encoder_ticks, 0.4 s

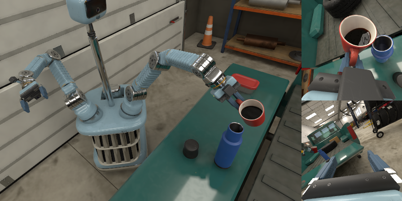R joints -16 -55 -20 139 36 29 127, 320 -262 236, 87 49 -7, 45 -84 -32, 94. L joints 27 14 12 53 -52 64 -12, 526 634 281, 42 65 -64, 31 -76 -58, 18. Torso joints 253. Camera 1011 262 815, -73 3 -68, 9 99 -6
1862,1421,1822,3628,2454,2382,3492,94,2357,2206,2188,2648,1458,2781,1914,18,253

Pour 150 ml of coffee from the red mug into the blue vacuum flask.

1862,1420,1822,3628,2454,2383,3492,94,2345,2197,2185,2671,1433,2769,1933,0,253
